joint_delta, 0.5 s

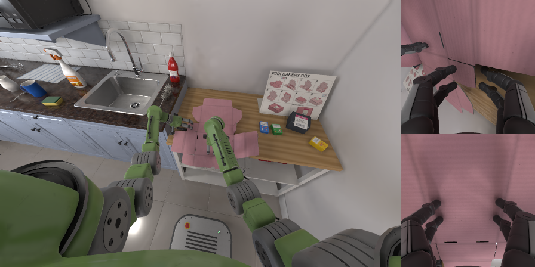R joints -27 12 31 62 32 -114 -120, 567 23 823, 23 1 -97, -97 -7 -23, 101, tips 19 -58 146, 18 59 146, -18 58 146, -18 -60 146. L joints 17 26 19 47 75 -100 -84, 671 196 842, 35 -62 -70, 22 78 -58, 44, tips 18 30 147, 18 -30 147, -18 -29 147, -18 30 147. Torso joints 699. Base. Camera 103 14 1538, 60 10 -80, 17 -99 0

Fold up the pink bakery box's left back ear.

R504507486488497518489496t499500501i500496502m500497501r500501500 L472492507508482516522501t500500500i500500500m500500500r500501500 B500500500
